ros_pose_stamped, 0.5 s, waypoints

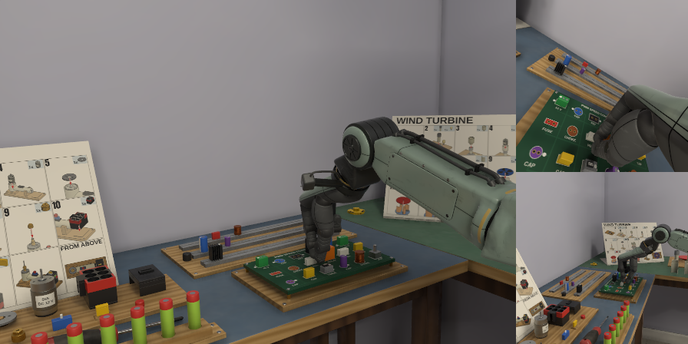R 508 -223 805, 10 -4 -99, 78 -61 11, 0, tips 19 45 149, 23 60 150, 8 52 89, -13 49 79. Base. Camera 130 513 1104, 56 -81 -18, -83 -56 -4
pose: {position: {x: 0.5076, y: -0.2225, z: 0.8045}, orientation: {x: 0.898, y: 0.437, z: 0.035, w: 0.042}}
gripper: {position: 0.0000}
thumb: {thumb_x: 0.0189, thumb_y: 0.0445, thumb_z: 0.1486}
index: {index_x: 0.0232, index_y: 0.0604, index_z: 0.1498}
middle: {middle_x: 0.0083, middle_y: 0.0522, middle_z: 0.0891}
ring: {ring_x: -0.0134, ring_y: 0.0489, ring_z: 0.0788}
base: {forward: 0.0000, left: 0.0000, turn_left: 0.000}

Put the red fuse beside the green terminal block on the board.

pose: {position: {x: 0.5398, y: -0.2280, z: 0.8218}, orientation: {x: 0.897, y: 0.440, z: 0.030, w: 0.037}}
gripper: {position: 0.0100}
thumb: {thumb_x: 0.0189, thumb_y: 0.0358, thumb_z: 0.1485}
index: {index_x: 0.0207, index_y: 0.0787, index_z: 0.1514}
middle: {middle_x: 0.0078, middle_y: 0.0523, middle_z: 0.0891}
ring: {ring_x: -0.0134, ring_y: 0.0489, ring_z: 0.0793}
